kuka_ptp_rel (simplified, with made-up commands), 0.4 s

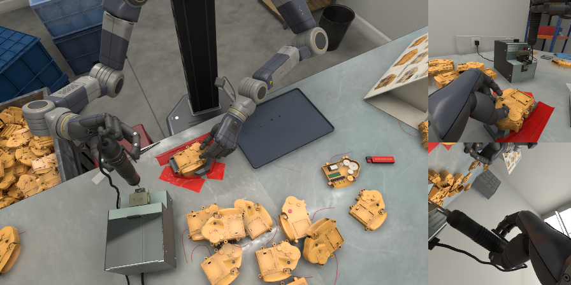R joints 56 42 -27 78 108 -79 -157, 585 -313 261, 96 28 7, -28 96 0, 39, tips 16 21 124, 23 75 125, 6 74 126, -10 43 57, -21 42 52. L joints 28 43 -88 88 24 -20 65, 504 -132 55, 5 -75 -66, -91 24 -34, 13, tips 15 -27 124, 15 -67 125, 6 -43 74, -10 -41 67, -21 -39 60. Torso joints 489. Base. Camera 883 -178 738, -50 11 -86, 28 96 -4

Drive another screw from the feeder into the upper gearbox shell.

R: PTP_REL {A1 3.71, A2 -5.61, A3 -2.11, A4 9.36, A5 -1.05, A6 0.47, A7 3.19}
R: GRIP(23.1)
L: PTP_REL {A1 0.03, A2 0.10, A3 0.04, A4 0.18, A5 0.06, A6 -0.17, A7 0.04}
L: GRIP(18.0)
SET_torso({t1 -1.2})
